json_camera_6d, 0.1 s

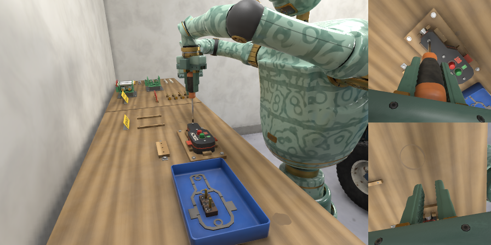R 33 -146 1020, 5 93 35, 98 -12 18, 18. L 30 -133 824, 5 93 35, 73 21 -65, 29. Base. Camera 375, -5 -93 -35
{"right": {"position": [0.033, -0.146, 1.020], "rotation": [-0.208, -0.334, 0.919, 0.977, -0.123, 0.176], "gripper": 0.018}, "left": {"position": [0.030, -0.133, 0.824], "rotation": [0.683, -0.289, 0.671, 0.729, 0.208, -0.652], "gripper": 0.029}, "base": [0.000, 0.000, 0.000]}

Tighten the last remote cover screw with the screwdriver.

{"right": {"position": [0.033, -0.146, 1.019], "rotation": [-0.208, -0.334, 0.919, 0.977, -0.122, 0.176], "gripper": 0.018}, "left": {"position": [0.030, -0.133, 0.824], "rotation": [0.235, -0.352, 0.906, 0.971, 0.041, -0.236], "gripper": 0.000}, "base": [0.000, 0.000, 0.000]}
